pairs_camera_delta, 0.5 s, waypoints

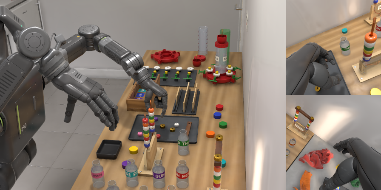R -125 59 957, 5 89 45, 98 4 -20, 96, tips 15 -12 123, 21 106 124, 4 106 125, -13 107 122, -28 104 102. L 53 74 1572, -2 99 13, -98 -5 20, 17, tips 15 -25 124, 15 -69 126, 7 -44 74, -10 -40 66, -22 -39 59. Base. Camera 914, -5 -89 -46

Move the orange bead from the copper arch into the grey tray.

R: position x=+0 y=+0 z=+0 | L: position x=-16 y=-49 z=-81 rotation rx=+0.0 ry=+0.0 rz=+0.2 grip=-1 thumb thumb_x=+0 thumb_y=+0 thumb_z=+0 index index_x=+0 index_y=+0 index_z=+0 middle middle_x=+0 middle_y=+0 middle_z=+0 ring ring_x=+0 ring_y=+0 ring_z=+0 little little_x=+0 little_y=+0 little_z=+0 | base forward=+0 left=+0 turn_left=+0.0
